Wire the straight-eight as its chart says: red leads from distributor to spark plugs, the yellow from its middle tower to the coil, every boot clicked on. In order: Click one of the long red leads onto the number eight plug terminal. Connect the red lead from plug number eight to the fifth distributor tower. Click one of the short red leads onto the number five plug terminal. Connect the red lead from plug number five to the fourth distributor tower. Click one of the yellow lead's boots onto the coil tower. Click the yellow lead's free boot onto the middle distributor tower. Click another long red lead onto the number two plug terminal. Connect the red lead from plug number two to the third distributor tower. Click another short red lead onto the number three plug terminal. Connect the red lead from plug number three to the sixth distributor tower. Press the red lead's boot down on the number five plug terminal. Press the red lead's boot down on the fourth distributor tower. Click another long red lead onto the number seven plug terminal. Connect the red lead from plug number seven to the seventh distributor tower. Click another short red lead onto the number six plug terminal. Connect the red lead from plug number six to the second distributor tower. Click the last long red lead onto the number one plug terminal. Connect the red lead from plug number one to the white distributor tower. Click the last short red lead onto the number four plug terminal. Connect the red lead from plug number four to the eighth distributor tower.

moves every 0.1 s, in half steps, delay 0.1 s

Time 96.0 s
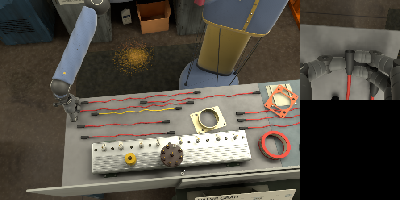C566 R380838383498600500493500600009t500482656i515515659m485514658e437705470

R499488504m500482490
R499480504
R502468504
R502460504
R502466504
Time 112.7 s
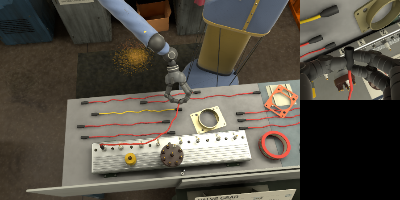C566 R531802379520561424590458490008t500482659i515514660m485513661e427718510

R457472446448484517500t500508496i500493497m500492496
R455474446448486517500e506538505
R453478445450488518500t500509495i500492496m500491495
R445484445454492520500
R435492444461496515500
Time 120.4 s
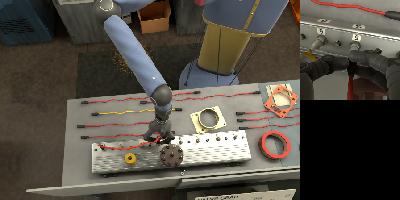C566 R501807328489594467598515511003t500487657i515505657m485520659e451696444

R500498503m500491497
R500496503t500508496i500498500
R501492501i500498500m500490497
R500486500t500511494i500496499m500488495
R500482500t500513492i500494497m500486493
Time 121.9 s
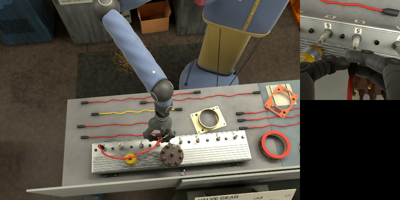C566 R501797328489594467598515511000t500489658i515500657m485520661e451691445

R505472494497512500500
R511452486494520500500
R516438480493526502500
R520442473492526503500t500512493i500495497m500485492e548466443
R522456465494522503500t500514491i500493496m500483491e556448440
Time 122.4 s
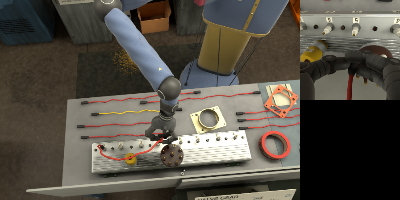C566 R504785324483592466599516494000t500489658i515500657m485520661e454687442

R517472461496514502500t500516490i500492495m500481490e556464440
R517486458497508500500t500518488i500490494m500479489e549494445
R517502456497504500500t500515491i500493496m500481491e548510446
R517508450t500511493i500496497m500484492
R518510449t500510494i500497498m500485493
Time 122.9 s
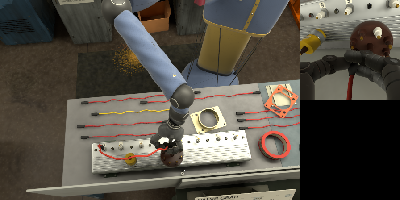C566 R509781311479591465597517484000t500489658i515499657m485520661e465678431

R520510453
R516510463
R511508474
R504502490t500509495i500497498m500486493
hold
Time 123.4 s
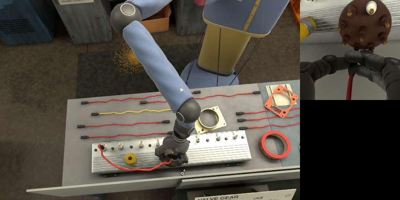C566 R514784300478591465597517484000t500489658i515500657m485520661e474681421

hold
hold
hold
hold
hold
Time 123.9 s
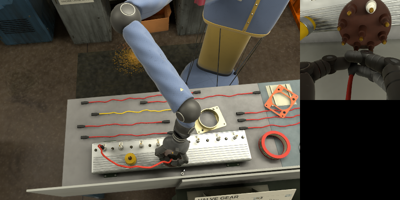C566 R513784300478591464597517484000t500489659i515500657m485520661e474681421

R499502504
R499506504496500499500
R500508503491500497500
R499510504
R499510504
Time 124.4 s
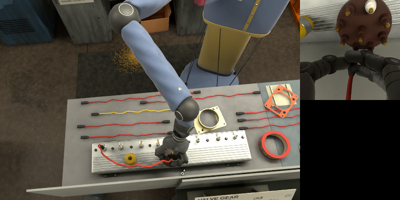C566 R513785300479590461597515483000t500489659i515500657m485520661e472682423

R500512503499500499500
R500512503
R499510504
R499510504
R499512504t500510494i500496497m500484492
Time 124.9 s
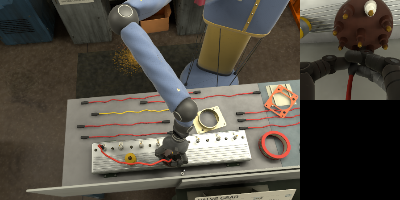C566 R514788300480590461597515483000t500489658i515500657m485520661e471684423

R497514503t500513492i500494496m500483491
R497498503t500515491i500492495m500480490
Rt500516490m500480489
hold
Ri500492495
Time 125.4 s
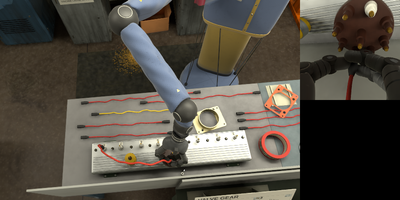C566 R514789300480590461597515483000t500489658i515499657m485520661e471685423

R500496503m500479489
hold
R500498503t500519487i500489492m500476486
R500504503t500521485i500487491m500474485
R500510503m500474484
R500516503
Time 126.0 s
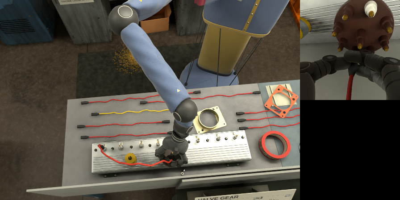C566 R514789300480590461597515483000t500490658i515498657m485520661e471685423

R500520503
R499522504i500488491
R500524506
Rt500522483m500476487
hold
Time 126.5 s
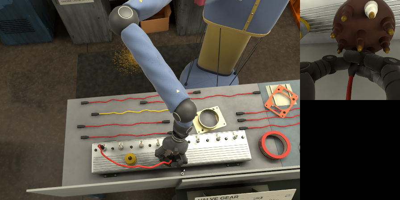C566 R514790299480589460597514483000t500490658i515498657m485520660e471686423

R500516506
R502512507501500501500
hold
hold
hold
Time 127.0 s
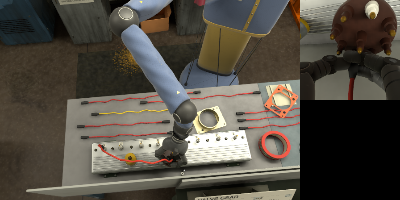C566 R513791299479589460597515483000t500490657i515498656m485520660e472687422

R502518507
R502522507
hold
hold
hold
R502526507
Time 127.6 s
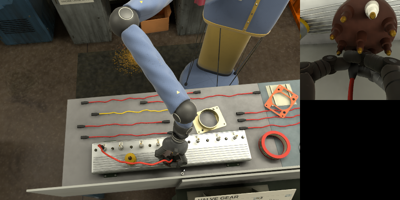C566 R513792299479589460597515482000t500490657i515497656m485520660e472687422

R503530506
hold
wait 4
Rt500521487i500490493m500478490
R503512508t500510494i500495497m500489496
R503504508t500499500i500499500m500499500
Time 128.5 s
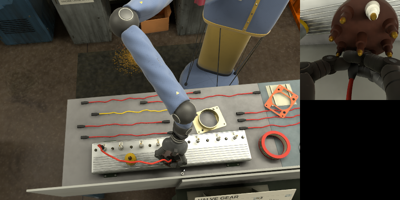C566 R513793299479589460597515482000t500490657i515497656m485519660e472688422

R503502506t500498500i500501500m500501500
R502500507t500498500i500503500m500503500
R500498506t500498500i500504500m500504500
R500494506t500491500i500515501m500509499
R502482504t500486502i500518502m500511500
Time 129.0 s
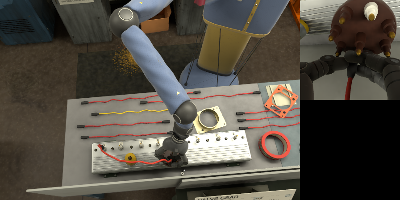C566 R514792299479590461597515483003t500486657i515501656m485522660e472687422

R503472506t500487501i500520503m500506500
R504468507t500495501m500500501e518486487
R505466510i500508502m500495500e517484488
R503468520t500502500m500494500e508492494
R501474534
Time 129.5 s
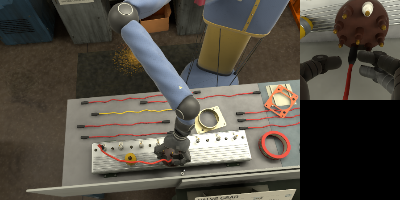C566 R515784301479590461597515483028t500474659i515522659m485527660e472682423

R502480554
R503486569
R504490575501500499500
R504494578506500497500e489476517
R504502586510502495500e493466516
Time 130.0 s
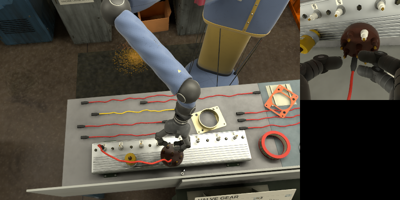C566 R516780317480590461597515483026t500475658i515523660m485524660e464679431

R504506595511500494500e486482520
R503512602514500494500e479498525
R497516605518498492500e486482523
R486520602520492494500e484478529
R473520593517482497500e474498536
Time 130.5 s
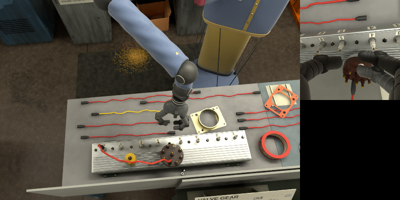C566 R517782341484594470598512485026t500475658i515523660m485524660e457671442

R453524585517470500500e465514546
R433524577516462504500e463514553
R421526569514456505500e465516555
R417526559514452505500e466518553
R412526543514452505500e473518543
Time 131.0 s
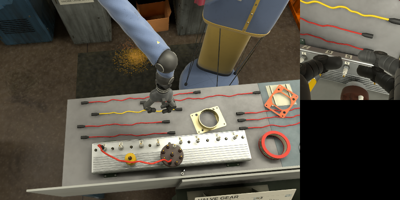C566 R501789365490597480597514521026t500475658i515523660m485524660e445671461

R409528524511454505500e481524529
R405528504510456504500e485532519
R401528491510456504500
R399528484509458503500
R398528483509458503500
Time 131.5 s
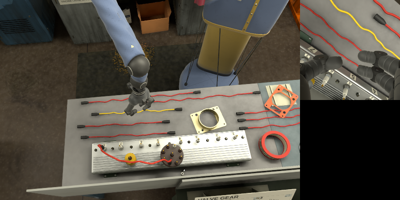C566 R475797367493599487578513561026t500475658i515523660m485524660e438676473

R399530484507456501500e509510473
R400528483506458503500
R400526483506458503500
R399528482507456501500
R399528482506458500500e518528449
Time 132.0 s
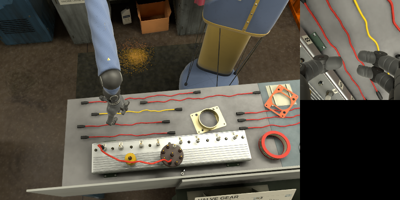C566 R447805362497600494546507588026t500475658i515523660m485524660e438678472

R400530483504458501500e518542446
R399530484504456501500e526534434
R400530483506458500500e535536423
R410532473503462500500e541550413
R421542467503470500500e547572404
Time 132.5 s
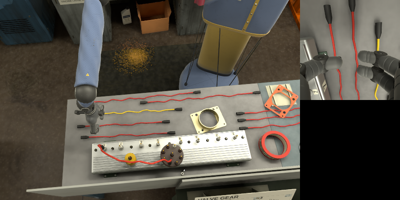C566 R419813357500600499507501600026t500475658i515523660m485524660e442685461

R441550458501482501500e561584392
R462556450500492503500e575580383
R480546460500498503500e573572396
R491526475
R497514494
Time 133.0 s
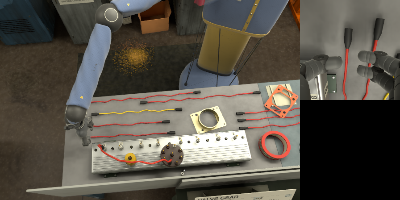C566 R406825345501600501495499600026t500475658i515523660m485524660e454700441

R500504503
hold
hold
R482528505t500503500i500496500m500496500
R466552507t500504500i500495500m500495500
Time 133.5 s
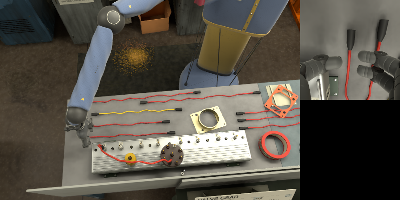C566 R405826344500600500495500600026t500475658i515523660m485524660e455702439

R469554507t500504500
R476538508499502501500t500504500i500495500m500495500
R488524510t500503500i500495500m500495500
R497516511t500503500i500495500m500495500
R503512511t500497500i500501500m500495500
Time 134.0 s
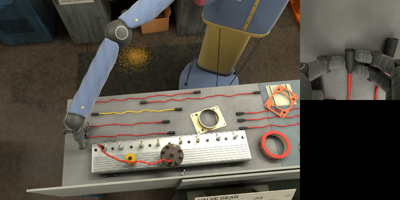C566 R398837343500600500496500600013t500481658i515517660m485517660e462714431

Rt500502499i500497499m500497499
Rt500512493i500490495m500491495
Rt500521488i500483491m500486492
Rt500522486i500482490m500483490
Rt500521487i500481490
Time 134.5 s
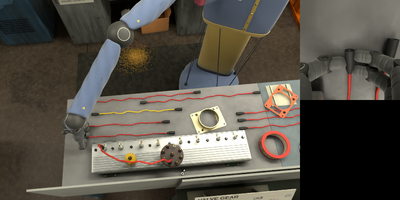C566 R398837343499600500496500600009t500483657i515515658m485514658e464716430

R506504514m500482490
R505498513
R503492514t500521487
R505482513
R503470514
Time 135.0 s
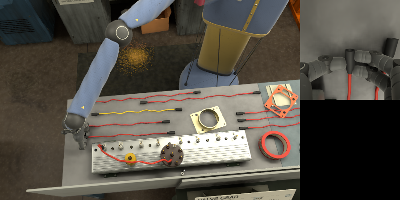C566 R398836343499600500496500600009t500483657i515515659m485514658e463714431

R505462513
R503468514
R502480513
hold
R503502511
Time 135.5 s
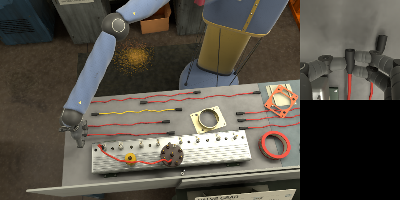C566 R398828343499600500496500600009t500483657i515515659m485514659e460707434

hold
hold
hold
hold
R502504513
hold
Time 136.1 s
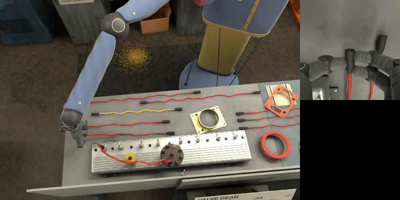C566 R398828343499600500496500600009t500483657i515515659m485514659e460707434

hold
hold
R506486511499500501500
R509468511
R512440511497502503500
R519418509496504504500
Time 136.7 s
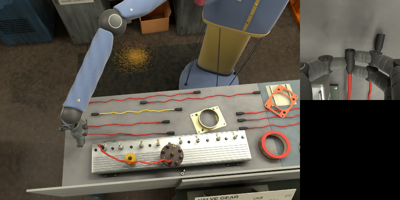C566 R399824344498600499496501600009t500483657i515515659m485514659e456703437

R522402512496502504500
R524398509497502503500
R523396508497502503500
R523398508497502503500
R520400508497504503500
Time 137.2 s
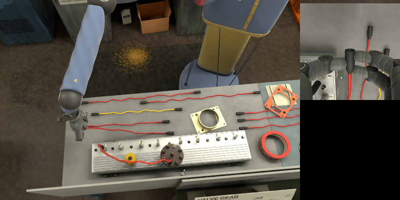C566 R405798345493600495498505600009t500483657i515515659m485514659e448683452

R521398506496502504500
R523396508496502504500
R521394509497502503500
R523396508497502503500e521452487
R523398508497504503500
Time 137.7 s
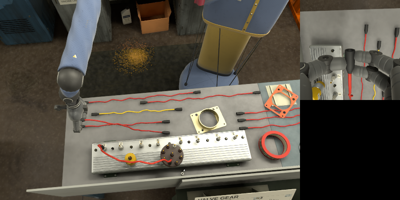C566 R410772346489599491500509600009t500483657i515515659m485514659e445668462

R523396508497504503500
R523396508496502504500e531436485
R521396506497502506500e536432482
R524396509497502503500e535444481
R529408513497502503500e536442485
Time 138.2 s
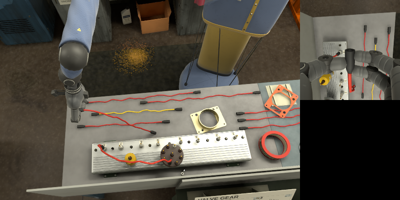C566 R417743347484598487502513599009t500483657i515515659m485514659e448650468

R533418517497502503500e532446492
R543432527497502503500e520462499
R555450535499504501500e518462504
R565470545e519462509
R578482552500502500500e510474515
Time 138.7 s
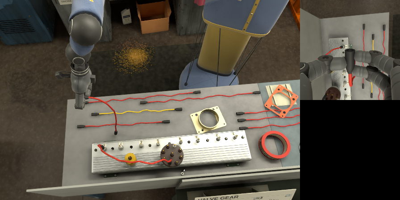C566 R429719352480597484504517598009t500483657i515515659m485514659e452634477

R584494557e505484515
R587500560e512472514
R588504561501502496500e513472512
R589504560e507486507
R589506560e504494501
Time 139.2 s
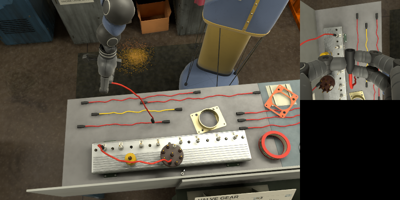C566 R453717366479596484505518598009t500483657i515515659m485514659e453626490

R588504558501502499500e498506496
R589502560e497508492
R588504561e501500490
R589508560501502496500e507494487
R588516558e509494481
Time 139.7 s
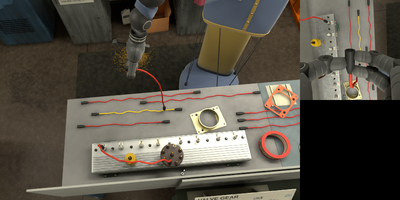C566 R478717382479596484507518598009t500483657i515515659m485514659e452625497

R585524556e509496476
R581534554e509500470
R578546552e506504464
R575554549501502496500e504510457
R562558536497504492500e496520463
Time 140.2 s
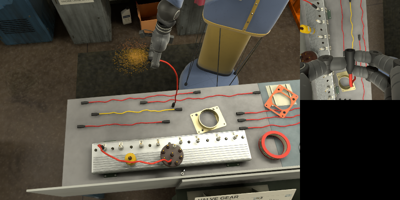C566 R502725397479596484508518598009t500483657i515515659m485514659e453623496

R550560523491506489500e485532475
R531560508484512482500e471552489
R514562491477518478500
R496562475471522473500
R485560464467524468500
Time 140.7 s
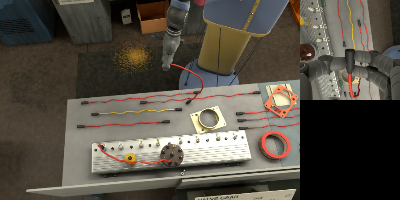C566 R514741400487596474520528594009t500483657i515515659m485514659e447633496

R479560458465526464500
R480560454464526463500e445620558
R477560451465526461500e455620559
R479558450466524460500e461622562
R479560450466522460500e469616559
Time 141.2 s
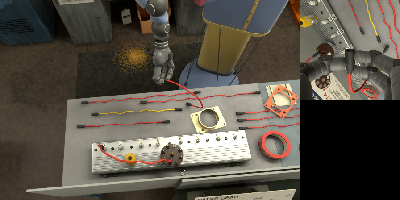C566 R510758386507584447553542574009t500483657i515515659m485514659e431663512

R477560448465522461500e479606546
R477558448468520464500e484594532
R477556448469516465500e492578509
R480556448469514468500t500520488i500480489m500481489
R480556448471514470500
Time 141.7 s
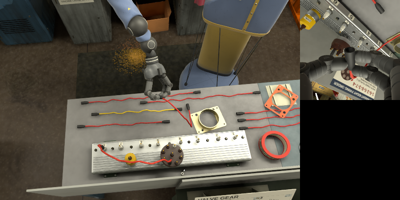C566 R505773371519562424578537550007t500485656i515515659m485514659e426688524

R480558448472514468500
R482558447471512467500
R482558447469510468500e505568428
R482558447471510470500
R486552445474508470500
